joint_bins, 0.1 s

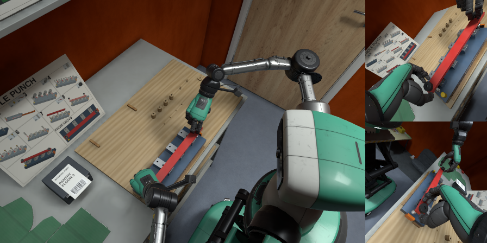R joints 120 63 -107 113 129 -65 -57, 423 -142 966, 0 0 -100, -12 99 0, 34, tips 15 23 124, 24 72 125, 6 72 125, -10 40 66, -22 39 60. L joints 136 75 -119 138 76 -58 43, 424 167 965, 0 0 -100, -90 43 0, 34, tips 15 -22 125, 24 -72 126, 6 -71 126, -10 -40 66, -21 -39 59. Torso joints 207. Base. Camera 228 394 1813, 25 -50 -83, -83 -55 8

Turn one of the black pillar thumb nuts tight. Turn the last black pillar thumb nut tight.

121 113 134 112 133 102 95 91 128 128 128 128 128 128 128 128 128 128 128 128 128 128 128 125 111 132 129 121 101 182 91 128 128 128 128 128 128 128 128 128 128 128 128 128 128 128 128 128 128 128
